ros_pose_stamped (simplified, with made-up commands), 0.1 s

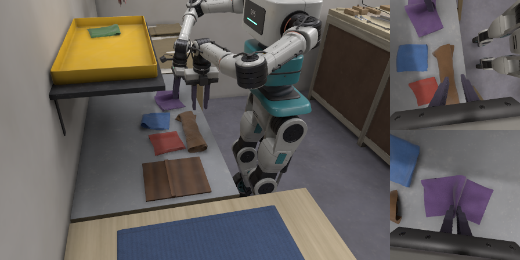R 436 -202 21, 15 0 -99, -1 -100 0, 11. L 380 94 121, 0 -8 -100, -100 2 0, 37. Base. Camera 657 1172 756, -19 -80 -56, -97 22 1
right_pose: {position: {x: 0.4362, y: -0.2024, z: 0.0208}, orientation: {x: 0.997, y: -0.003, z: 0.073, w: 0.000}}
right_gripper: {position: 0.0105}
left_pose: {position: {x: 0.3797, y: 0.0938, z: 0.1214}, orientation: {x: 0.700, y: -0.713, z: 0.027, w: 0.029}}
left_gripper: {position: 0.0370}
base: {forward: 0.0000, left: 0.0000, turn_left: 0.000}

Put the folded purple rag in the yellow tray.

right_pose: {position: {x: 0.4382, y: -0.2028, z: 0.0258}, orientation: {x: 0.998, y: -0.003, z: 0.069, w: -0.001}}
right_gripper: {position: 0.0435}
